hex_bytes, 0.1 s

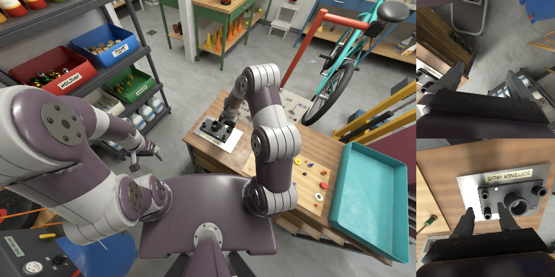R 110 717 458, -1 100 0, -87 -1 49, 52. L -256 578 220, 0 100 0, -100 0 -3, 94. Base. Camera 858, 0 88 48, 100 0 0

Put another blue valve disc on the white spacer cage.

86D6BB8167FC8097CF725800800800800800800000800800800
